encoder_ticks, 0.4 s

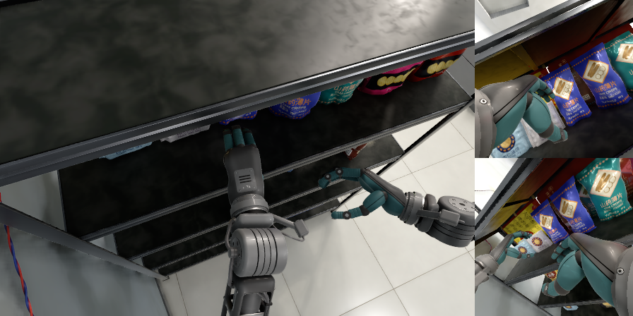R joints 54 58 -70 128 -163 29 -48, 505 -26 1303, 14 93 -34, 99 -15 0, 58, tips 15 10 124, 21 83 126, 4 83 125, -12 84 122. L joints 27 14 -20 113 5 -54 24, 652 112 1332, 65 -22 -72, -73 8 -68, 74, tips 15 -3 124, 21 -92 126, 4 -91 125, -12 -92 122. Torso joints 586. Base. Camera 408 255 1861, 40 -21 -89, -37 -93 5
2660,2702,1254,3500,193,2383,1500,58,15,10,124,21,83,126,4,83,125,-12,84,122,2350,2207,1820,3338,2102,1434,2319,74,15,-3,124,21,-92,126,4,-91,125,-12,-92,122,586,0,0,2048

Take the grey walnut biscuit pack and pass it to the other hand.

2658,2703,1254,3503,191,2384,1502,58,15,11,124,21,83,126,4,83,125,-12,84,122,2347,2209,1821,3341,2103,1433,2318,74,15,-3,124,21,-92,126,4,-91,125,-13,-91,122,586,40,0,2124
